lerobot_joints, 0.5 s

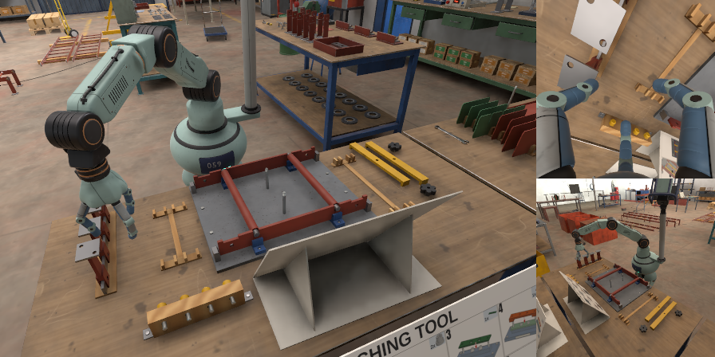R joints 32 43 58 4 73 -124, 530 -330 163, -2 1 -100, -2 100 1, 85, tips 0 -51 147, 44 25 146, -44 25 146. Torso joints 279. Base. Camera 1174 -179 676, -77 27 -58, 36 93 -4
{"j1.pos": 31.9, "j2.pos": 43.4, "j3.pos": 58.3, "j4.pos": 4.4, "j5.pos": 73.1, "j6.pos": -124.0, "grip.pos": 60, "thumb_x.pos": 0.0, "thumb_y.pos": -50.9, "thumb_z.pos": 146.6, "index_x.pos": 44.1, "index_y.pos": 25.4, "index_z.pos": 146.3, "middle_x.pos": -43.5, "middle_y.pos": 25.3, "middle_z.pos": 146.1, "t1.pos": 278.7, "forward.pos": 0.0, "left.pos": 0.0, "turn_left.pos": 0.0}

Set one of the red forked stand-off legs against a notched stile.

{"j1.pos": 35.9, "j2.pos": 55.5, "j3.pos": 35.5, "j4.pos": 4.1, "j5.pos": 83.0, "j6.pos": -126.8, "grip.pos": 61, "thumb_x.pos": 0.0, "thumb_y.pos": -51.1, "thumb_z.pos": 146.6, "index_x.pos": 44.4, "index_y.pos": 25.5, "index_z.pos": 146.3, "middle_x.pos": -43.8, "middle_y.pos": 25.5, "middle_z.pos": 146.1, "t1.pos": 278.7, "forward.pos": 0.0, "left.pos": 0.0, "turn_left.pos": 0.0}
